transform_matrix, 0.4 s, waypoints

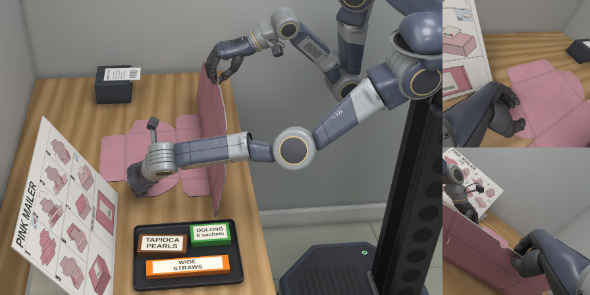R 460 -158 214, 37 2 -93, 93 4 37, 0, tips 15 43 122, 20 55 124, 4 55 124, -13 55 122, -28 57 110. L 645 22 38, -37 -61 -70, -93 16 34, 31, tips 15 -24 124, 21 -69 126, 4 -70 125, -13 -70 121, -26 -74 109. Base. Camera 590 1272 1080, -8 -79 -61, -100 9 1
right matrix: -0.041 0.929 0.367 0.460 0.999 0.038 0.015 -0.158 0.000 0.367 -0.930 0.214; gripper: 0.000; thumb: 0.015 0.043 0.122; index: 0.020 0.055 0.124; middle: 0.004 0.055 0.124; ring: -0.013 0.055 0.122; little: -0.028 0.057 0.110
left matrix: 0.093 -0.926 -0.365 0.645 -0.777 0.162 -0.608 0.022 0.623 0.341 -0.704 0.038; gripper: 0.031; thumb: 0.015 -0.024 0.124; index: 0.021 -0.069 0.126; middle: 0.004 -0.070 0.125; ring: -0.013 -0.070 0.121; little: -0.026 -0.074 0.109
base: 0.000 0.000 0.000

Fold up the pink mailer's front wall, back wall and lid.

right matrix: -0.028 0.994 0.106 0.548 1.000 0.027 0.011 -0.156 0.008 0.106 -0.994 0.204; thumb: 0.019 0.068 0.109; index: 0.020 0.041 0.118; middle: 0.005 0.047 0.119; ring: -0.012 0.047 0.118; little: -0.028 0.053 0.109
left matrix: 0.105 -0.917 -0.384 0.640 -0.770 0.169 -0.615 0.020 0.629 0.360 -0.689 0.031; thumb: 0.015 -0.023 0.124; middle: 0.004 -0.070 0.126; ring: -0.013 -0.071 0.121; little: -0.033 -0.076 0.110
